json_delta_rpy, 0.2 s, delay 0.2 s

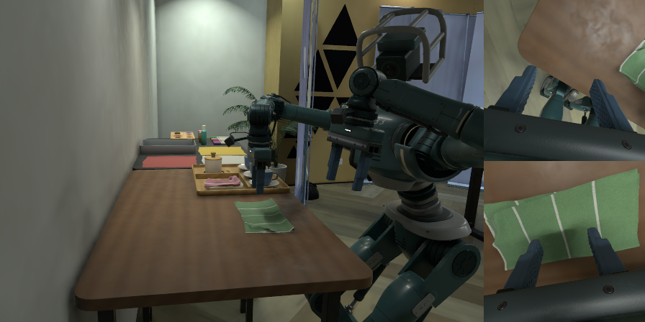R 456 17 888, 1 0 -100, -2 -100 0, 55. L 333 308 983, 17 0 -99, 35 -94 6, 66. Base. Camera 693 1033 1185, -18 -96 -21, -98 18 2

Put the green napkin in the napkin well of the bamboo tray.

{}
